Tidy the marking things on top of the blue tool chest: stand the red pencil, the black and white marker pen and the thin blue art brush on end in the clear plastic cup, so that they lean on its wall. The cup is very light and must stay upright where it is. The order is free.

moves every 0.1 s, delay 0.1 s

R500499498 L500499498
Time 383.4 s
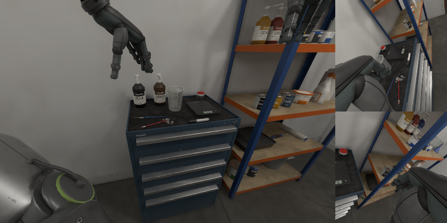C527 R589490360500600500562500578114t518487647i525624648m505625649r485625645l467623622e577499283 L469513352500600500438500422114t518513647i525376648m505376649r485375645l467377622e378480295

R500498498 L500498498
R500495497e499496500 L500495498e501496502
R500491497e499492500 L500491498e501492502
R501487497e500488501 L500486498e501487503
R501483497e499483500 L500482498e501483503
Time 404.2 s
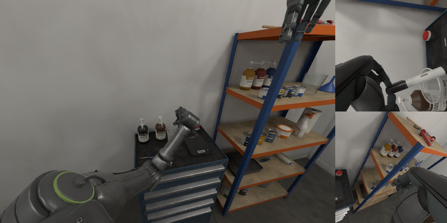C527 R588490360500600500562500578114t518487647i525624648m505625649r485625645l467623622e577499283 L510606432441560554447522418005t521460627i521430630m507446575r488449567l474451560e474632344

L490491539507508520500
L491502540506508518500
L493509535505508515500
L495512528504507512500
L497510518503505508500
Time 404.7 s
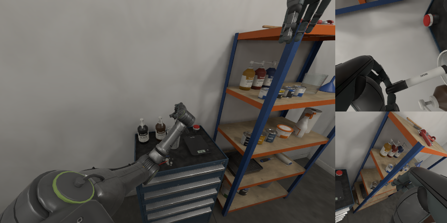C527 R588490360500600500562500578114t518487647i525624648m505625649r485625645l467623622e577499282 L506604451434536566433511427005t521460627i521430630m507446575r488449567l474451560e468628349

hold
hold
L500500498500501500500
hold
hold
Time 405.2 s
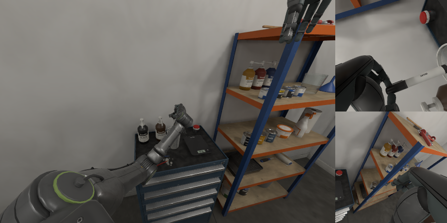C527 R588490360500600500562500578114t518487647i525624648m505625649r485625645l467623622e577499283 L505606454435532568430510429005t521460627i521430630m507446575r488449567l474451560e467628349

L501504500501500498500
L503511501501499496500
L503523500501499496500
L502532499
L501540498
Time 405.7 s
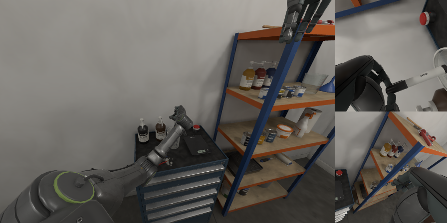C527 R588490360500600500562500578114t518487647i525624648m505625649r485625645l467623622e577499283 L506613454435534568432513428005t521460627i521430630m507446575r488449567l474451560e467631347

L500543498
L500545498
L500544498
L500541498
L501536498
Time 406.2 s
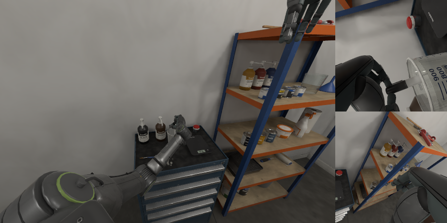C527 R588490360500600500562500578114t518487647i525624648m505625649r485625645l467623622e577499283 L506632454435534568432513428005t521460627i521430630m507446575r488449567l474451560e466637340

L500527498
L500519498
L500510498
hold
hold
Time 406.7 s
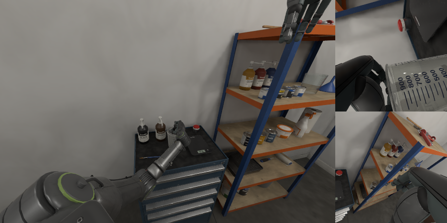C527 R588490360500600500562500578114t518487647i525624648m505625649r485625645l467623622e577499283 L506641454435534568432513428005t521460627i521430630m507446575r488449567l474451560e466639337

hold
Lt501496499i501504498
Lt500499499i500502499
Lt500501500i500499500
hold
Li500499500
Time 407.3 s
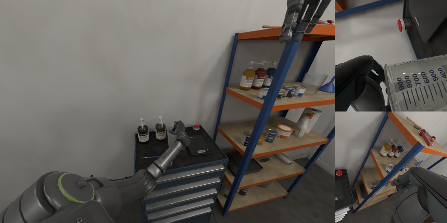C527 R588490360500600500562500578114t518487647i525624648m505625649r485625645l467623622e577499283 L506641454435534568431513428007t521462628i521429630m507446575r488449567l474451560e466639337

Lt500501500i500499500
Lt500503500i500497500
hold
Lt500501500m500501504r500501502l500502502
Lm500501507r501504504l500501504
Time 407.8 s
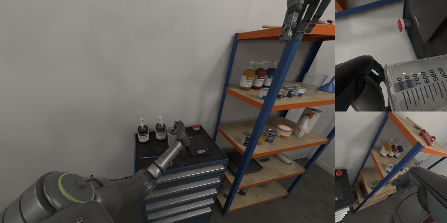C527 R588490360500600500562500578114t518487647i525624648m505625649r485625645l467623622e577499283 L506641454435534568431513428011t521464628i521425630m507446575r488449567l474451561e466639337

Lm500500507r500502507l501503505
Lm500500507r500501505l501501506
Lm500501506r500500503
Lr500500502l500499503
Lm500500502r500500502l500500502
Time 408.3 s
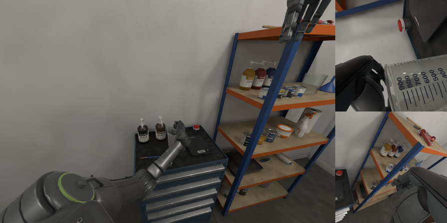C527 R588490360500600500562500578114t518487647i525624648m505625649r485625645l467623622e577499283 L506641454435534568431513428010t520464628i521425630m507448586r488452574l474453568e466639337

Lm500500501r500500502
Lm500500501r500500503l501500501
Ll501500501
hold
hold
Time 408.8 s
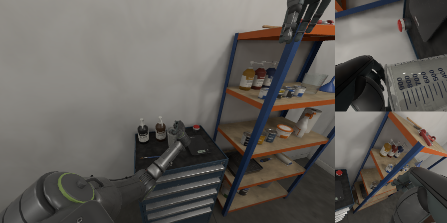C527 R588490360500600500562500578114t518487647i525624648m505625649r485625645l467623622e577499283 L506641454435534568431513428010t520464628i521425630m507448588r488452578l475453570e466639337

hold
hold
hold
hold
hold
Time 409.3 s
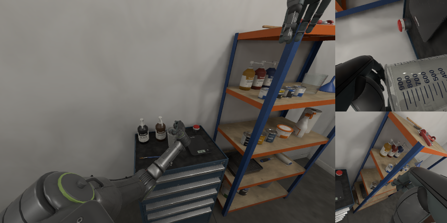C527 R588490360500600500562500578114t518487647i525624648m505625649r485625645l467623622e577499283 L506641454435534568431513428010t520464628i521425630m507448588r488452578l475453571e466639337

hold
L500489498
L499480496500499499500t500499501
L493473489498497495500
L486474481495494490500t500499500
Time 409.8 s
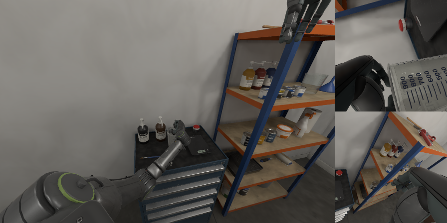C527 R588490360500600500562500578114t518487647i525624648m505625649r485625645l467623622e577499282 L506638454435535568432513428010t521464628i521425630m507448588r488452578l475453571e466639338

L479478473492491486500
L475482469491489484500
L474486467490488483500
L473489467490488482500
L473490467490488482500
